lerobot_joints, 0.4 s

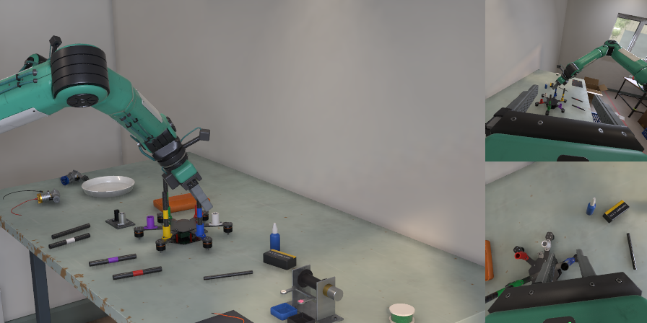R joints -48 125 27 108 -109 46 77, 633 -433 114, 48 -16 -86, -32 -95 0, 42. L joints 51 27 -29 108 -74 58 -32, 565 17 351, 4 -100 -7, -100 -4 1, 110. Torso joints 578. Camera -431 -1907 731, 60 75 -28, 77 -63 -3
{"right_j1.pos": -48.3, "right_j2.pos": 125.1, "right_j3.pos": 27.1, "right_j4.pos": 108.2, "right_j5.pos": -109.4, "right_j6.pos": 45.8, "right_j7.pos": 76.9, "right_grip.pos": 38, "left_j1.pos": 50.7, "left_j2.pos": 27.5, "left_j3.pos": -29.4, "left_j4.pos": 108.3, "left_j5.pos": -73.6, "left_j6.pos": 58.2, "left_j7.pos": -31.6, "left_grip.pos": 100, "t1.pos": 577.7}

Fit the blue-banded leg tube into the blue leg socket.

{"right_j1.pos": -38.0, "right_j2.pos": 123.6, "right_j3.pos": 26.9, "right_j4.pos": 111.3, "right_j5.pos": -100.7, "right_j6.pos": 52.4, "right_j7.pos": 70.3, "right_grip.pos": 73, "left_j1.pos": 50.7, "left_j2.pos": 27.5, "left_j3.pos": -29.4, "left_j4.pos": 108.3, "left_j5.pos": -73.6, "left_j6.pos": 58.2, "left_j7.pos": -31.6, "left_grip.pos": 100, "t1.pos": 577.7}
